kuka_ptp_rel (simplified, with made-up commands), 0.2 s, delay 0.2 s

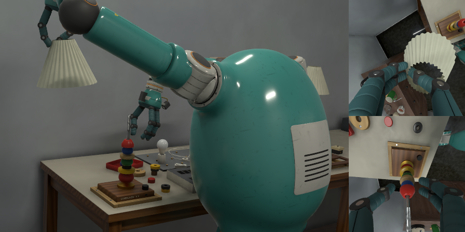R joints 92 30 -68 106 84 -75 -85, 369 101 208, 1 33 -95, -100 1 -1, 46, tips 0 -32 145, 12 31 146, -12 31 147. L joints 132 96 -86 97 -74 115 -100, 391 423 502, 13 17 -98, -61 -76 -21, 0, tips 0 9 145, 12 -6 146, -12 -6 146. Torso joints 473. Base. Camera -885 1181 601, 70 -69 -19, -69 -72 7

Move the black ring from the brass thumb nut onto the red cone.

R: PTP_REL {A1 -1.14, A2 -1.04, A3 -4.46, A4 1.54, A5 -3.37, A6 -2.62, A7 5.81}
R: GRIP(37.1)
R: SET_thumb({thumb_x 0.0, thumb_y 1.6, thumb_z -1.0})
R: SET_index({index_x 0.0, index_y -0.5, index_z -1.0})
R: SET_middle({middle_x 0.0, middle_y -1.0, middle_z -0.6})
L: PTP_REL {A1 0.04, A2 -0.10, A3 0.02, A4 0.02, A5 0.03, A6 0.04, A7 0.12}
